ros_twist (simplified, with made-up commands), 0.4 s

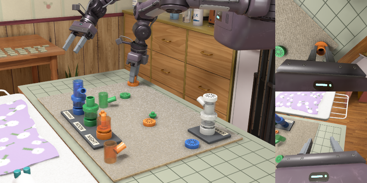R 707 -174 1026, 54 46 -70, 64 -77 0, 58. L 456 -143 897, 15 -9 -99, -50 -87 0, 25. Base. Camera 670 1282 1371, -15 -93 -35, -99 16 1

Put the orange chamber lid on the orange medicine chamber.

right_twist: {linear: {x: 0.000, y: 0.000, z: 0.000}, angular: {x: 0.00, y: 0.00, z: 0.00}}
right_gripper: {position: 0.058}
left_twist: {linear: {x: 0.001, y: 0.002, z: 0.020}, angular: {x: 0.00, y: 0.00, z: 0.00}}
left_gripper: {position: 0.019}
cmd_vel: {linear: {x: 0.000, y: 0.000}, angular: {z: 0.000}}
